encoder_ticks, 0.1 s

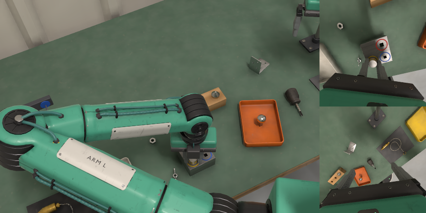R joints 103 8 -89 67 -79 97 -120, 665 22 1077, 0 0 -100, 0 -100 0, 110. L joints -41 107 30 144 89 -73 71, 336 322 909, -2 1 -100, 12 -99 -1, 24. Torso joints 585. Camera -151 266 1858, 55 15 -82, 16 -98 -7
3222,2139,1031,2808,1149,3155,678,110,1583,3270,2391,3690,3057,1215,2859,24,585

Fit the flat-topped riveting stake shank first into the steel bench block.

3222,2139,1031,2809,1149,3155,679,110,1575,3272,2387,3689,3051,1223,2860,0,585
